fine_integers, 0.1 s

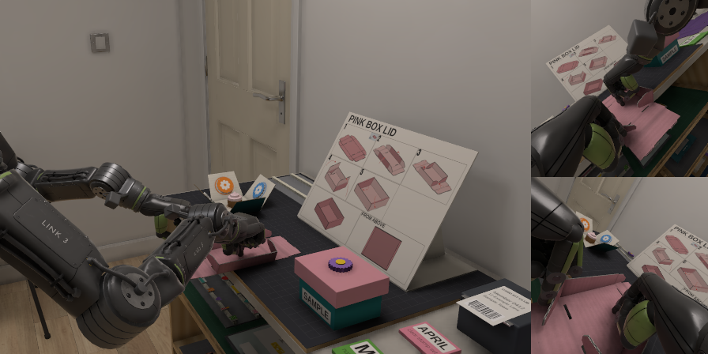R 560 -4 823, 24 27 -93, 77 53 35, 0, tips 21 44 80, 17 47 124, 6 44 75, -10 40 66, -22 39 60. L 459 52 836, 27 -25 -93, -88 33 -34, 0, tips 21 -44 80, 17 -48 125, 6 -43 75, -10 -40 66, -23 -39 59. Base. Camera 118 -986 1362, 43 84 -32, 89 -46 0
55991,-354,82294,13750,26707,5464,0,2103,4430,8048,1726,4734,12434,590,4379,7482,-1004,4036,6630,-2229,3893,5993,45893,5242,83621,-16822,24887,-5527,0,2072,-4444,8007,1720,-4771,12450,633,-4339,7463,-979,-3982,6581,-2270,-3920,5943,0,0,0

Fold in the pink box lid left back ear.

55879,-459,81429,13808,26768,5253,0,2100,4440,8054,1637,4877,12510,592,4379,7474,-1002,4037,6622,-2227,3894,5985,47636,4393,83921,-16830,24893,-5528,0,2067,-4455,8011,1711,-4724,12464,662,-4326,7476,-977,-3983,6572,-2269,-3921,5935,0,-1,-2
